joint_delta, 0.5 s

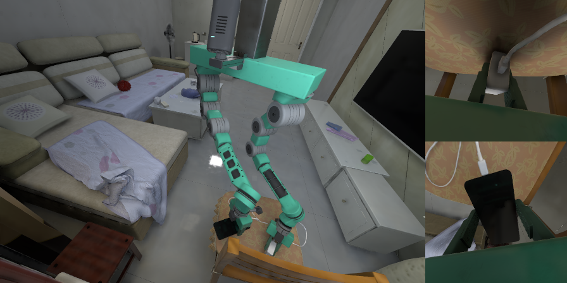R joints -58 36 38 14 33 -105 119, 339 301 594, 0 0 -100, 47 88 0, 74. L joints 59 -36 21 102 53 -80 -39, 277 481 480, 57 5 -82, -8 100 0, 27. Torso joints 52. Base. Camera 684 382 1334, -61 -48 -63, -67 74 9

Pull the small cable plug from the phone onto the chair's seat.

R500500500500500499501491 L500501499499501502497519 B500500500
